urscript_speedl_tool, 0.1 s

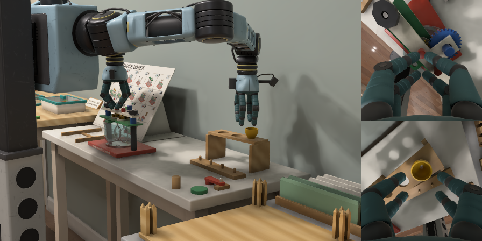R 193 279 1545, 0 100 0, 5 0 -100, 48, tips 18 -32 131, 19 32 131, -19 32 131, -19 -33 131. L -222 271 1790, 0 100 1, 99 0 -12, 6, tips 18 12 131, 19 -11 130, -19 -9 131, -19 9 131. Base. Camera 430, 0 18 98, 100 0 0

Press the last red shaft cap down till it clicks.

speedl(in_tool([0.000, 0.000, 0.000, 0.00, 0.00, 0.00]), a=5) # right
rq_move(144) # right
set_thumb([0.000, 0.000, 0.000]) # right
set_index([0.000, 0.000, 0.000]) # right
set_middle([0.000, 0.000, 0.000]) # right
set_ring([0.000, 0.000, 0.000]) # right
speedl(in_tool([0.002, -0.002, -0.033, 0.00, 0.00, 0.00]), a=5) # left
rq_move(234) # left
set_thumb([0.002, 0.026, -0.003]) # left
set_index([0.000, -0.012, -0.006]) # left
set_middle([0.000, -0.023, -0.002]) # left
set_ring([0.000, 0.023, -0.002]) # left
set_base([0.000, 0.000, 0.00])
